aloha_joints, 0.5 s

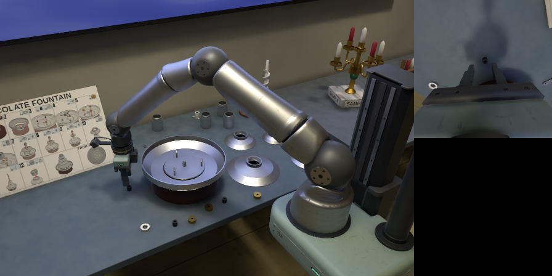R joints 66 58 17 77 -24 46 -13, 387 -525 62, -2 -5 -100, -46 -89 5, 40. Torso joints 505. Base. Camera 653 477 874, -42 -73 -54, -87 50 1
[1.145, 1.019, 0.290, 1.348, -0.411, 0.809, -0.224, 0.36, 0.505, 0.000, 0.000, 0.000]

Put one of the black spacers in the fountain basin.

[1.193, 1.067, 0.329, 1.296, -0.392, 0.835, -0.316, 0.36, 0.505, 0.000, 0.000, 0.000]
